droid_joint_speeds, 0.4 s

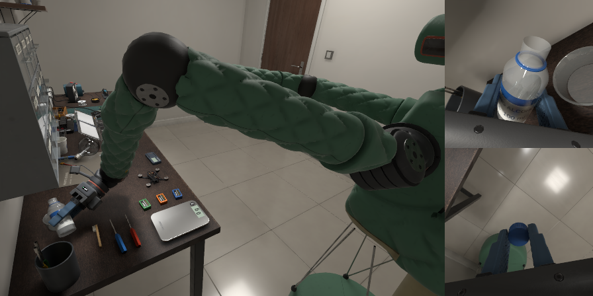R joints 94 -8 -83 70 91 -98 -152, 745 353 225, -1 -1 -100, 77 -63 0, 26. L joints -40 122 -10 92 -117 83 83, 544 951 65, -36 84 -39, 60 -11 -79, 43. Torso joints 548. Camera -86 846 586, 72 -51 -46, -55 -83 7

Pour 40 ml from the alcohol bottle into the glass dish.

[0.00, 0.00, 0.00, 0.00, 0.00, 0.00, 0.00, 0.84, -0.12, 0.07, 0.00, -0.06, 0.15, 0.06, -0.40, 0.68, 0.000]
